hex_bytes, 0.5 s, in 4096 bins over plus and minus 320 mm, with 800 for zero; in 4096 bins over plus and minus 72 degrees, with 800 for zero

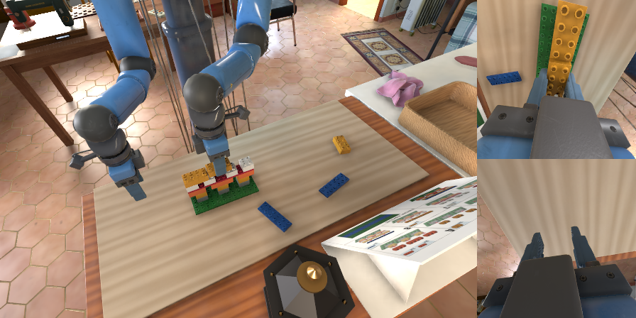R -307 535 384, 0 100 0, 38 0 -93, 48. L -91 508 422, 0 100 0, -37 0 93, 30. Base. Camera 1432, -6 75 66, 100 7 0

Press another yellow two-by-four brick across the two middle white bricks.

8008008008008008007C580480282A800800800FF4800800800
